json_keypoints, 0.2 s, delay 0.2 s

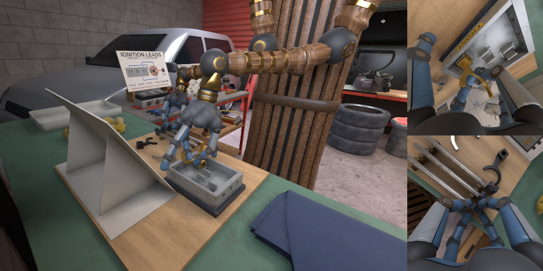R 238 -483 50, 58 14 -80, -13 -96 -26, 31, tips 0 -24 179, 24 0 179, 0 26 179, -26 0 179. L 477 -173 89, 27 -5 -96, 11 99 -2, 3, tips 0 12 178, 116 0 177, 0 -11 179, -116 0 177. Base. Camera 876 114 395, -77 -48 -42, -54 84 3
{"right": {"points": [168.7, -499.2, 146.3, 241.5, -458.2, 56.4, 235.0, -507.0, 43.3], "thumb": [0.0, -24.2, 178.8], "index": [24.4, 0.3, 178.5], "middle": [0.5, 26.4, 178.5], "ring": [-25.9, -0.3, 178.7]}, "left": {"points": [444.2, -167.0, 204.3, 477.9, -161.7, 88.7, 475.4, -184.7, 89.3], "thumb": [0.0, 11.9, 178.5], "index": [116.1, 0.0, 176.5], "middle": [0.0, -10.8, 179.1], "ring": [-116.1, 0.0, 177.1]}, "base": [0.0, 0.0, 0.000]}

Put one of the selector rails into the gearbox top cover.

{"right": {"points": [168.7, -499.1, 146.3, 241.4, -458.7, 56.3, 235.0, -506.4, 43.5], "thumb": [0.0, -23.5, 179.0], "index": [20.4, 0.2, 178.7], "middle": [-0.5, 25.7, 178.8], "ring": [-18.3, -0.3, 178.9]}, "left": {"points": [444.1, -167.0, 204.8, 478.1, -158.2, 89.0, 474.9, -188.1, 89.7], "thumb": [0.0, 16.2, 177.6], "index": [122.0, 0.0, 173.6], "middle": [0.0, -16.1, 178.3], "ring": [-121.9, 0.0, 173.7]}}
